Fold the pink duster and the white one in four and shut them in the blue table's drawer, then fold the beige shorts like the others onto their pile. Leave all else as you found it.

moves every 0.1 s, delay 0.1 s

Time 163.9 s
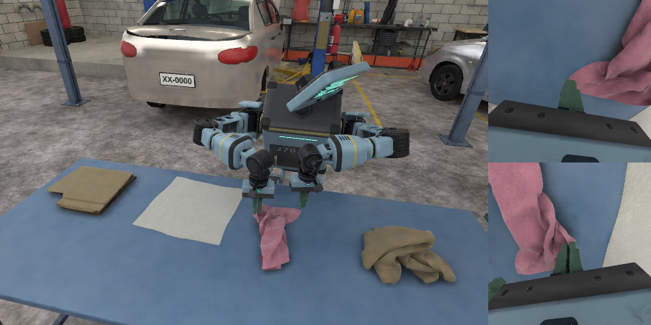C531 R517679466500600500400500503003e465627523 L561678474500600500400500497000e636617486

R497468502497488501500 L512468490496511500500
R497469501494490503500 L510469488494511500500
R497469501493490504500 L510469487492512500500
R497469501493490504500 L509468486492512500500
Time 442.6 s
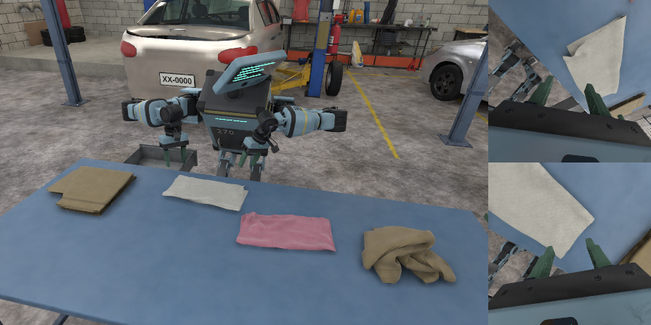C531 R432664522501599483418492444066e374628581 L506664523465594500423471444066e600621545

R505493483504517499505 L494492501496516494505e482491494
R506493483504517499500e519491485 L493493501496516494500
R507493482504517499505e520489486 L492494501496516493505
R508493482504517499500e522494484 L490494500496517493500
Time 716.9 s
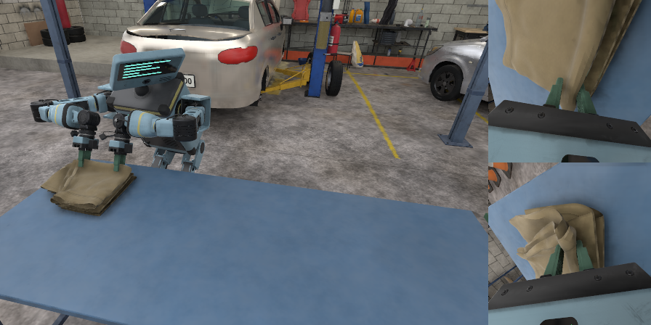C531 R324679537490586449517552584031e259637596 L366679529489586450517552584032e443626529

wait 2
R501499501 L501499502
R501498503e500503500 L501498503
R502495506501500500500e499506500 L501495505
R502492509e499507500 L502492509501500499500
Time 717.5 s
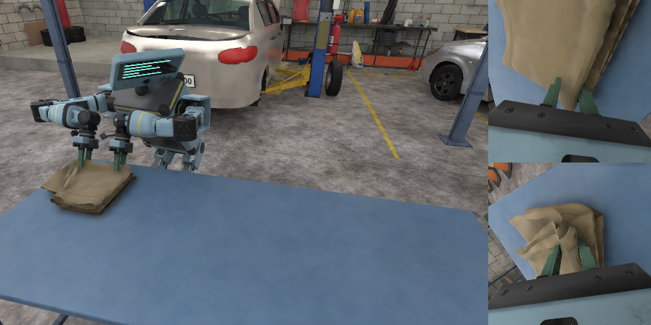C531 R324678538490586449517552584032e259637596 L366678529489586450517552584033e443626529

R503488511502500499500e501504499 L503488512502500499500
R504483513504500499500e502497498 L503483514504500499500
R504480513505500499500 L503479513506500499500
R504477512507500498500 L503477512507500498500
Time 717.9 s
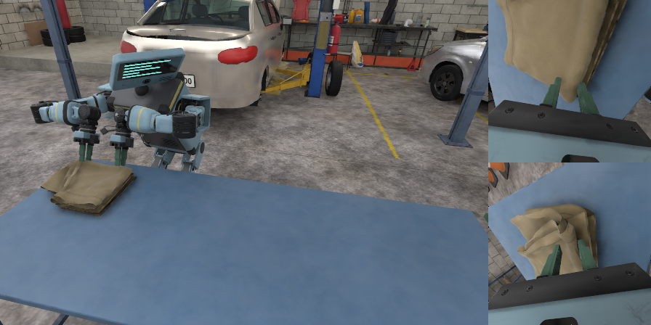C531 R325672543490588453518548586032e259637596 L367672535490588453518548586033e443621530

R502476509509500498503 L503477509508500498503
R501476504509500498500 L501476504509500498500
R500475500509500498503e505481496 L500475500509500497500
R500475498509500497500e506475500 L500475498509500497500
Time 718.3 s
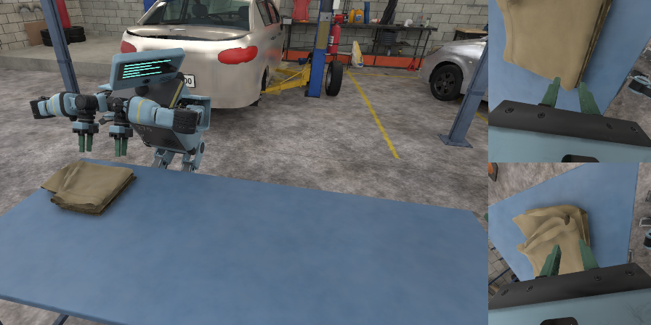C531 R326663547492593463519538591035e261633595 L367663538492593463519538591036e444618531

R499475497508500497503e505473501 L499475498508500498506e500488504
R499475497507499498500e506473502 L499476496507499499500e500490503
R499476495504497500503e506473503 L500477494505499499503e499491503
R498479493502496501500e506476504 L501479493502499499500
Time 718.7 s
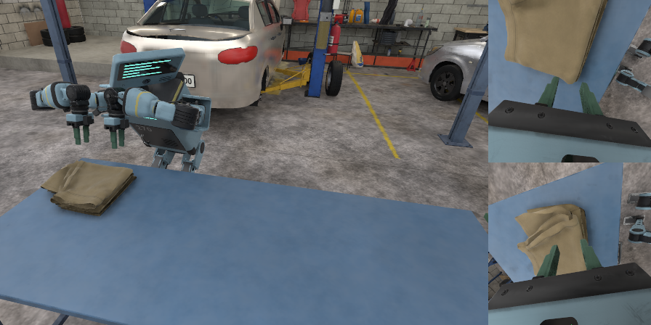C531 R325652546495597475519526595041e263621595 L367652537494597475519526595042e444614532

R497478492501495501504e505480504 L502478491500498500503
R496478492500495501500e505487501 L503479490
R495478491500495501503e505491499 L505478488500498501504
R494480490500494501500e506492498 L507480486
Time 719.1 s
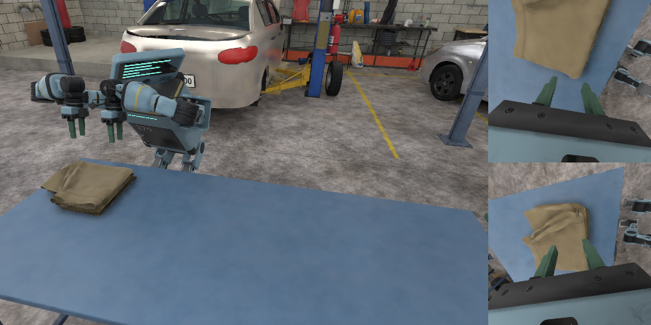C531 R324642542495597476512524596048e266613596 L368643533495597477517524596048e444610534

R494480488500494501503 L509480485500498501503
R493480487500495502500 L510481484500498500500
R493481487500495502503 L510481482500498500503
R492482487500494502500 L511482481500498500500
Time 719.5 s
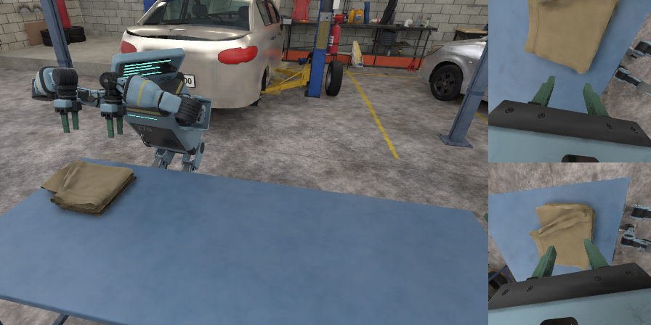C531 R322634537495597477503524597054e269610595 L372634527495597477514524596055e447608535

R492484487500495501500 L511484482
R494488489500496501500 L510487485499499500500
R495492492500497501503 L507491489499499501503
R497494494 L504495493500499501500
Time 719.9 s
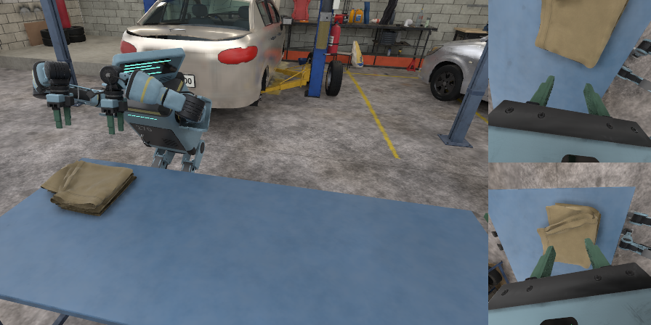C531 R319627532495597477495523597057e272607594 L377627520495597477512524596058e450607536

R498497496 L502497495
hold
R500500500
hold
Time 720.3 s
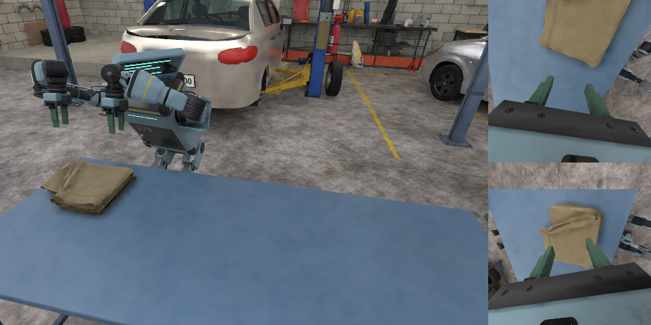C531 R318625530495597477494523597060e273606593 L379625518495597477511524596061e451606536

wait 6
L499500500
hold
hold
hold
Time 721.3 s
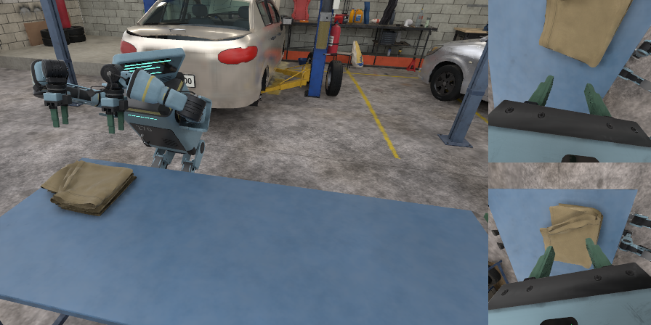C531 R319625530495597476494523597060e273606593 L378625518495597476511524596061e450606536

hold
hold
hold
hold
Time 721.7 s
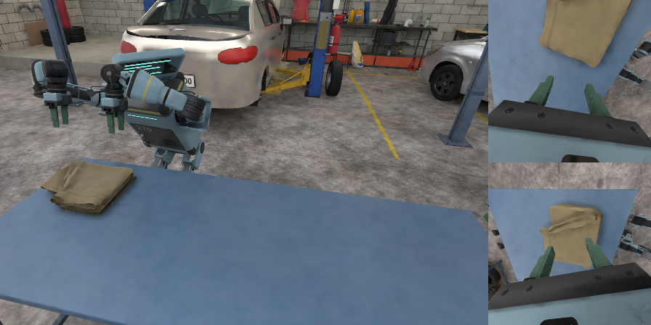C531 R319625530495597476494523597060e273606593 L378625518495597476511524596061e450606536

hold
hold
hold
hold
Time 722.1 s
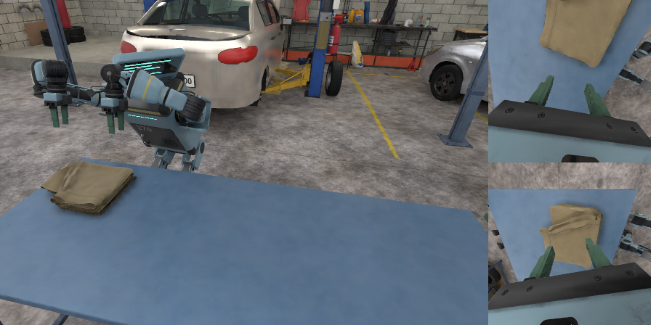C531 R319625530495597476494523597060e273606593 L378625518495597476511524596061e450606536

done
